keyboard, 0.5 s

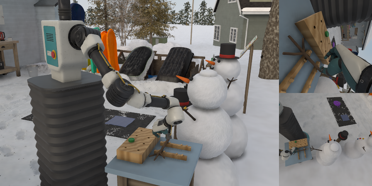R 124 629 1289, 25 81 53, -92 4 38, 19, tips 15 23 124, 15 70 125, 6 43 74, -10 40 66, -22 39 60. Base. Camera 1451, 0 28 96, 100 0 0

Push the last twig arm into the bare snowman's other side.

> d8 f50 w14 l1 x4 thumb 0 4 0 index 0 -4 0
